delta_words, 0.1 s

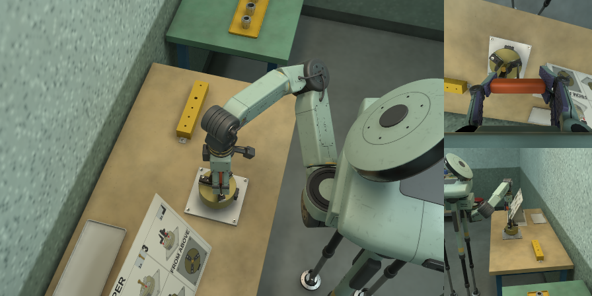R 17 1137 633, 3 100 0, -5 0 -100, 78. Base. Camera 1351, 1 84 54, 100 -1 0

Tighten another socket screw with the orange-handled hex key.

R right 0 cw 26 close 10 B500500500
